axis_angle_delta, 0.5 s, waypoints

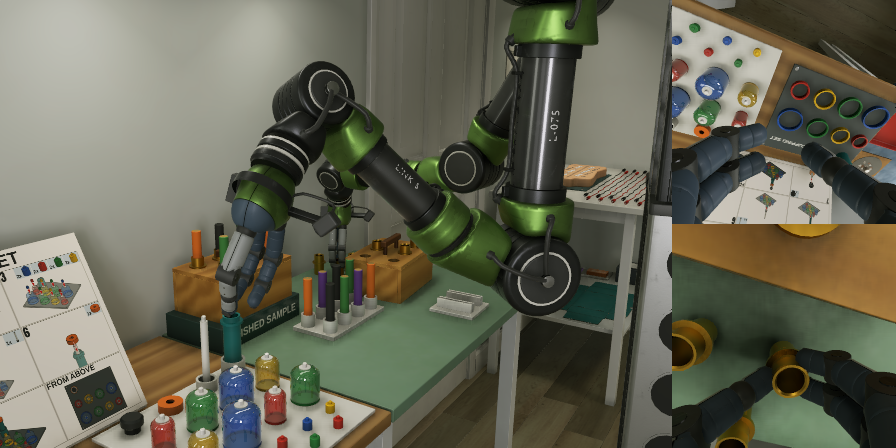R 596 -407 52, -3 10 -99, -28 95 10, 13, tips 0 -14 143, 12 17 146, -12 16 146. L 362 449 285, 27 8 -96, -10 99 5, 25, tips 0 21 145, 12 -21 146, -12 -20 146. Base. Camera -18 1077 554, 37 -89 -25, -92 -39 0

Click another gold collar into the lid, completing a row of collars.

right position: -3.0 3.0 9.6; gripper: 0.0; thumb: 0.0 3.2 -2.0; index: 0.0 -3.1 -1.6; middle: 0.0 -3.1 -1.6
left position: 0.0 0.0 0.0; rotation: -0.97 -0.26 0.01 0.1; gripper: 2.4; thumb: 0.0 0.0 0.0; index: 0.0 0.0 0.0; middle: 0.0 0.0 0.0
base: 0.0 0.0 0.0
